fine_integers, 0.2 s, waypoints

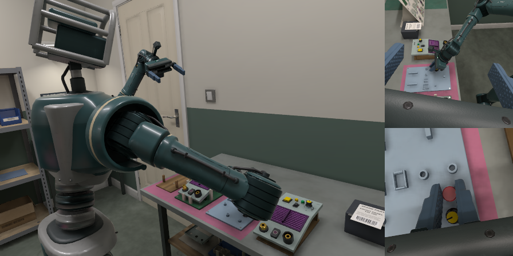R 498 -257 27, 59 1 -81, 0 -100 0, 18. L 424 65 541, -7 -90 -43, -97 17 -19, 110. Base. Camera -222 -725 547, 67 71 -22, 71 -70 -7
49849,-25679,2711,-29809,-56,-9772,1764,42385,6520,54050,13013,-17561,10395,11000,0,0,0

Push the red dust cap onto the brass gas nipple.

49847,-25496,7298,-29706,-625,-10015,0,42350,6525,54074,13012,-17564,10399,11000,-8,-2,0
